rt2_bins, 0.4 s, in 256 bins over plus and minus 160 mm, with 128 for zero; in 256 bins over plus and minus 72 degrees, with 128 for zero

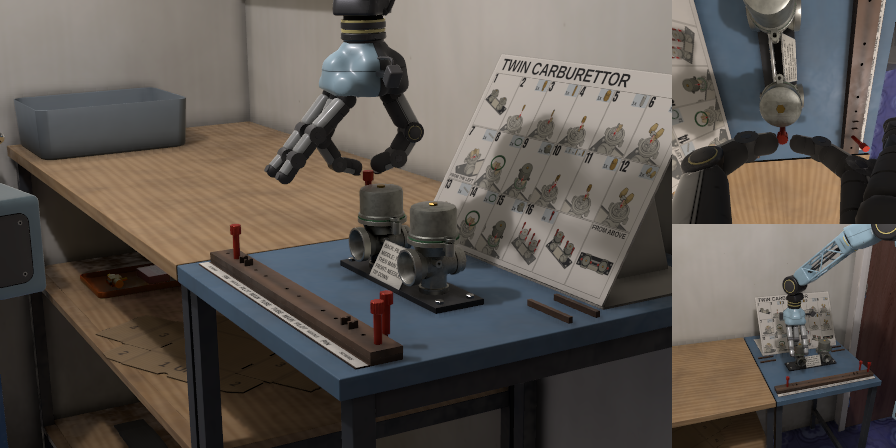R 775 204 934, 0 0 -100, -95 32 0, 13, tips 0 -19 158, 30 124 157, 0 17 160, -30 122 160. Base. Camera -172 -953 1232, 59 77 -24, 79 -62 -3

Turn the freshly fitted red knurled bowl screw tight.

0 128 128 129 128 128 125 249 128 132 128 128 128 128 128 124 128 128 128 128 128 128 128
